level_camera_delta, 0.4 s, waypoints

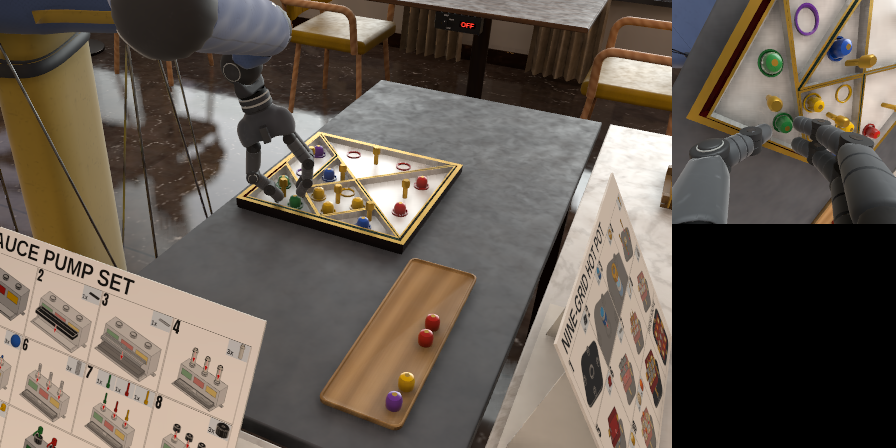R -77 681 1213, 32 95 -4, 94 -32 8, 26, tips 0 -27 178, 15 21 178, -15 21 178. Base. Camera 737, 1 53 85, 100 -2 0

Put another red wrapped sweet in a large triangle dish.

R536458450500507504498t500504498i500502500m500502500 B500500500
